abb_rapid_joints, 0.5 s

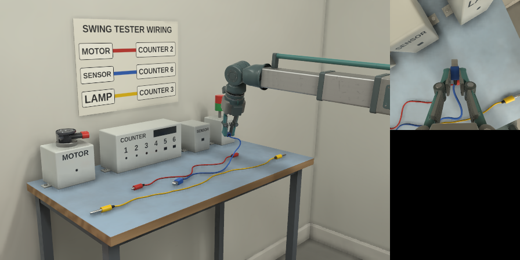R joints -7 93 128 170 -11 -76 35, 871 60 87, 31 -15 -94, -45 -89 0, 15. Torso joints 571. Base. Camera -83 1112 426, 71 -66 -23, -68 -73 0
MoveAbsJ [-7.2,93.0,128.1,170.1,-11.2,-76.5,34.8], vmax, fine, tool0;
g_MoveTo 14.9;
Set_torso [571.4];
Set_base [0.0,0.0,0.0];

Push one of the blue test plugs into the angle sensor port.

MoveAbsJ [-7.2,91.5,139.2,180.5,-3.8,-71.9,11.4], vmax, fine, tool0;
g_MoveTo 0.4;
